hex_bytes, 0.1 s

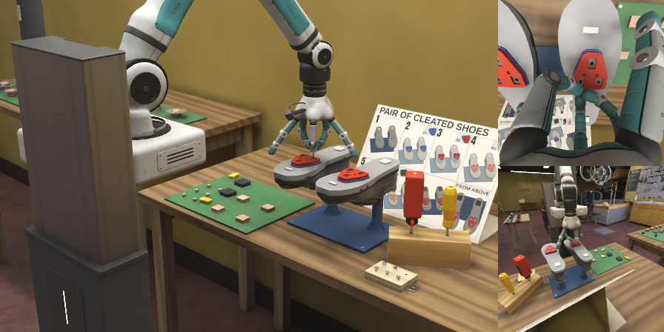R 157 593 1704, 0 100 0, 13 0 99, 4, tips 0 -9 132, 104 -34 136, 7 8 133, -7 8 132, -104 -34 136. Base. Camera 809, -1 35 94, 100 2 0

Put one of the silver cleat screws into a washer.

804802831800800800FDE800800800800800800800800800800800800800800800800800800
